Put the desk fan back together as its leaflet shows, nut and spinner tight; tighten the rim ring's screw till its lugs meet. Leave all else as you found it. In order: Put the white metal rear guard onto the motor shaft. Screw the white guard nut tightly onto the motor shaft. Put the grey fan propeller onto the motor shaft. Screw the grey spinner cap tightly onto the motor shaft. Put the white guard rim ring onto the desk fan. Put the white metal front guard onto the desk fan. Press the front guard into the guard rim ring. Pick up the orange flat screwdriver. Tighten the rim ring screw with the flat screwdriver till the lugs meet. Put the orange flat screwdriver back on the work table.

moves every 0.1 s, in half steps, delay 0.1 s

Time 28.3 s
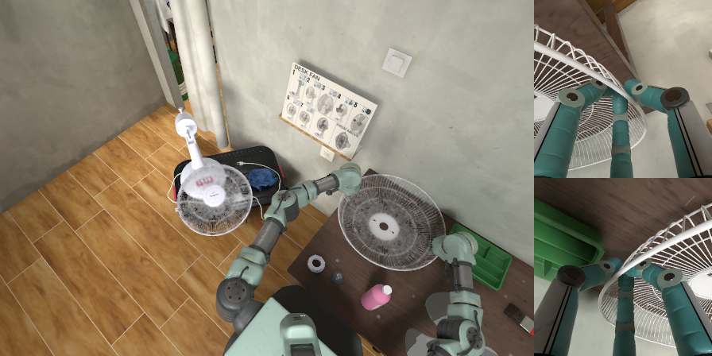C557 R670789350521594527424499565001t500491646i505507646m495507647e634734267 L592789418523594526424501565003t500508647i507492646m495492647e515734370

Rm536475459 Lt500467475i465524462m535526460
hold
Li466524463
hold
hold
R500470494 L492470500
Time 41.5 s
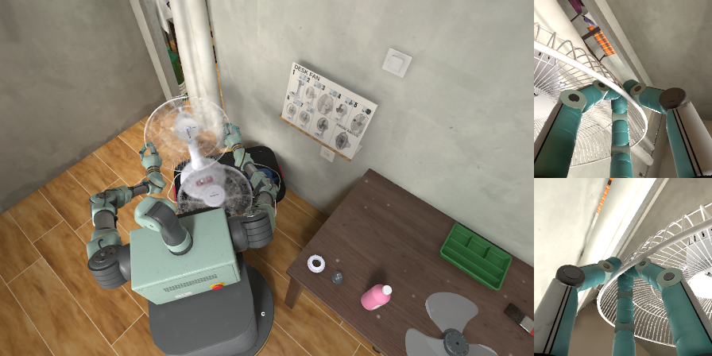C557 R447796524462495592407497462000t500490647i505505646m496506646e499777410 L350793487467494594406498466001t500508647i506493645m496493646e342755381

R496488500 L500490502502494498500
R494484502502502498500
R494480502 L500492500502494496500
R492480504502502498500 L498494502
R492482506 L498494504
R492484506 L496494508
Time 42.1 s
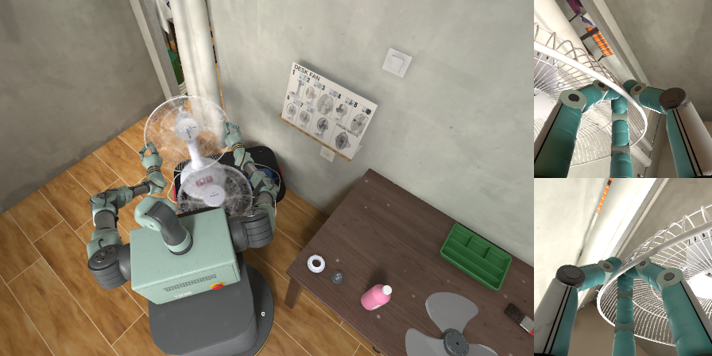C557 R447796525462495592408499462000t500490647i505505646m496506646e499776410 L350793487465494594406500465001t500508647i506493645m496493646e343756381

R492486506 L496494508
R492488508 L496494508
R492490508 L496496508
hold
hold
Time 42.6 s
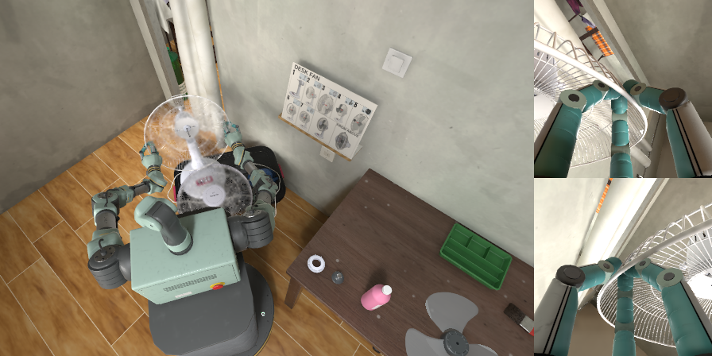C557 R446795526462495592408499462000t500490647i505505646m496506646e497774411 L350793489465494594406500465001t500508647i506493645m496493646e344756382

R494490500502502500500 L498494502
hold
hold
hold
R496488498 L500492498
R496486494 L500492494
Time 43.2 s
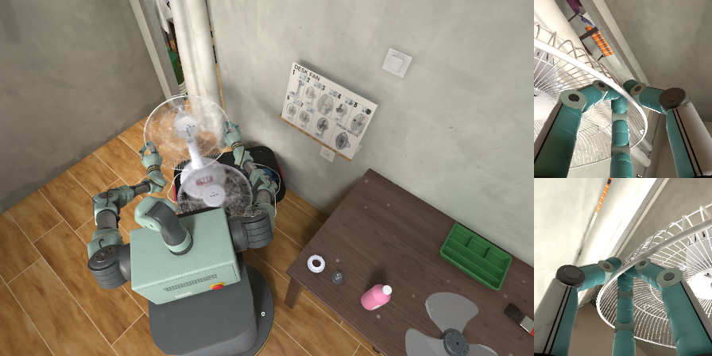C557 R446795526462495592408499462000t500490647i505505646m496506646e497774412 L349793489465494594406500465001t500508647i506493645m496493646e344756382

R496486490 L502490490
R498486488 L502490488
R498486486 L502490488
R496484488 L500490490
R496484490 L500490494
